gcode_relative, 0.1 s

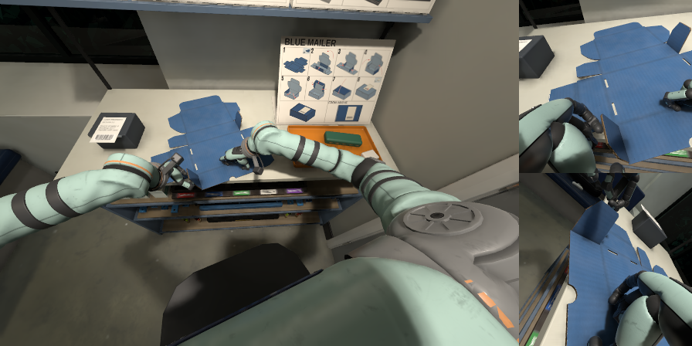R 468 -99 1, 0 0 -100, 60 80 0, 28, tips 12 11 90, 13 67 91, 5 37 63. L 434 48 64, -15 -52 -84, -92 -24 32, 27, tips 13 -10 91, 14 -63 89, 5 -37 62. Base. Camera 135 -27 531, 46 -23 -86, -37 -93 6

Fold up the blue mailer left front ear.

T1 G91 G1 X0.1 Y-0.5 Z-0.2 A0.0 B0.0 C0.0 S30.7
T2 G91 G1 X0.1 Y-10.4 Z-1.8 A1.5 B-1.6 C-3.7 S27.2
T2 M100 (index) 0.5 -1.9 0.9
